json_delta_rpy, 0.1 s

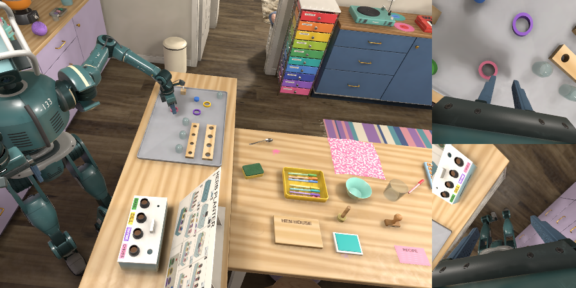R 383 -165 378, 0 0 -100, 0 -100 0, 110. L 126 627 48, 10 16 -98, 88 -47 1, 35. Base. Camera 1055 -180 1084, -42 55 -72, 74 66 7

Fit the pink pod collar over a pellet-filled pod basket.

{"left": {"position": {"x": -7.5, "y": 8.8, "z": -1.9}, "rotation": {"roll": 0.1, "pitch": 0.0, "yaw": 1.8}}}
